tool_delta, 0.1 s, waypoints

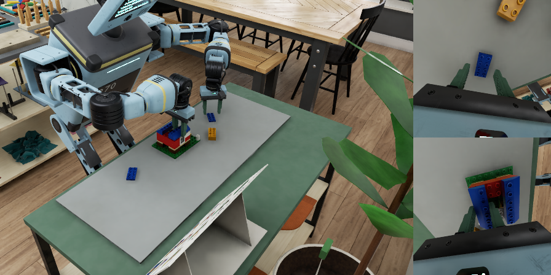R -73 842 1161, -1 100 1, -79 -1 61, 31. L 60 890 1391, 0 100 0, -99 0 -17, 54. Base. Camera 938, 2 60 80, 100 -4 0

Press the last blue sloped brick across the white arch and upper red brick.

R500500518500500499470 L500500499500500501500 B501500500
